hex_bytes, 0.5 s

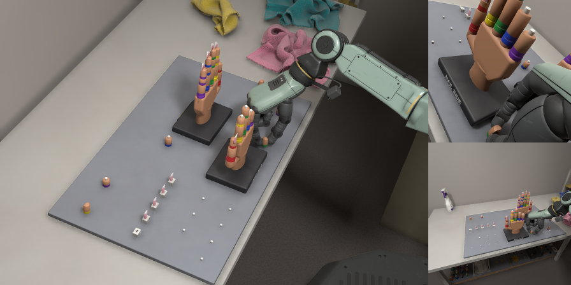R 234 1115 1200, 2 99 -12, -99 0 -16, 0, tips 20 41 148, 23 69 150, 8 53 82, -13 48 73. Base. Camera 1154, 7 69 72, 99 -10 0

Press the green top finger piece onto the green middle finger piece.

88F84954778F802B9BFFF80080080080080080080180F7B880081B7C7800800800
